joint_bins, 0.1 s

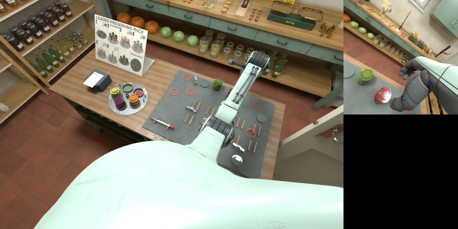R joints 51 41 68 1 -72 -2, 573 -572 187, 0 0 -100, 65 -76 0, 72, tips 19 11 149, 31 102 150, 8 102 150, -13 49 80. Torso joints 726. Head -17 60. Camera 94 -19 869, 48 -14 -87, -29 -96 0

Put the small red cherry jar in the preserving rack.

128 128 128 128 127 128 160 128 128 128 128 128 128 128 128 128 128 128 128 122 128 128
